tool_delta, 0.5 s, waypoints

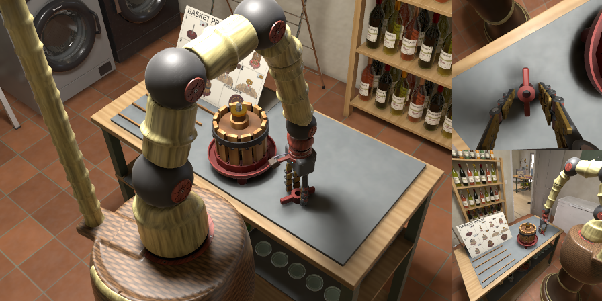R 129 1274 1078, -1 100 0, -39 0 92, 56. Base. Camera 1315, -5 71 71, 100 7 0

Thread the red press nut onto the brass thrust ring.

R501500503500500500472 B500500500
